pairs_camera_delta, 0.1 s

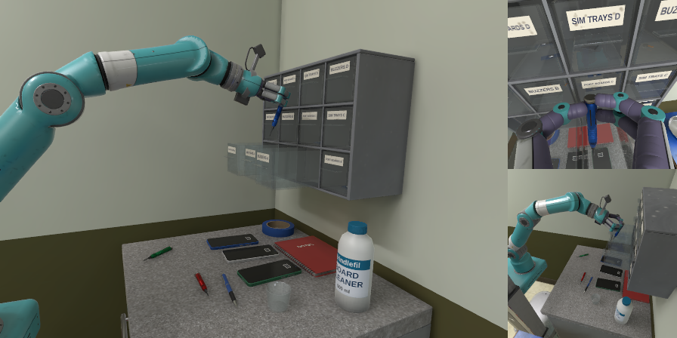R 73 -160 700, 87 30 40, 36 18 -92, 6, tips 0 -12 108, 10 9 109, -10 9 109. Camera 372, 2 -99 -15

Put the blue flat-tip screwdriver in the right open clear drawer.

grip=-6 thumb thumb_x=+0 thumb_y=+9 thumb_z=-5 index index_x=+0 index_y=-8 index_z=-6 middle middle_x=+0 middle_y=-7 middle_z=-4
